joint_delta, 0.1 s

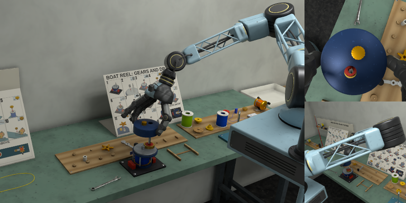R joints 49 76 70 117 119 -42 -142, 616 170 188, -6 52 -85, 98 19 5, 99, tips 0 -64 176, 30 99 175, 0 59 178, -30 95 176. Torso joints 724. Base. Camera -475 1153 926, 68 -62 -40, -65 -75 7

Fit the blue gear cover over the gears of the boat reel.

R501503496497497503500485t500517500i500500500m500475498r500500500 B500500500
